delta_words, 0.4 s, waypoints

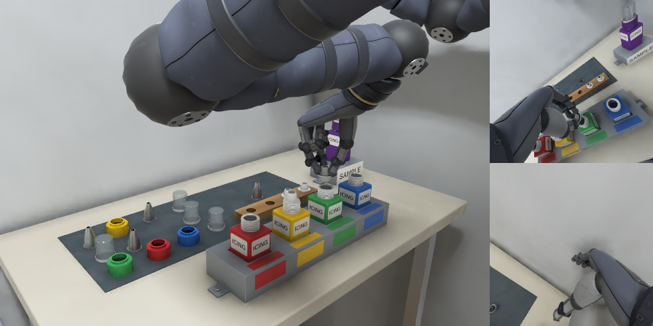R 35 60 957, 0 100 0, -70 0 72, 96, tips 15 -12 123, 21 106 124, 4 106 125, -13 107 122, -28 104 102. L 136 241 648, 0 100 0, 70 0 -72, 8, tips 15 -36 124, 24 -59 126, 6 -59 125, -10 -41 57, -22 -41 51. Camera 374, 0 34 94, 100 0 0

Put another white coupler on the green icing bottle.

R right 0 L right 1 down 3 near 1 tipaway 0 close 8t500490497i498507497m500505498r500498499l500499500
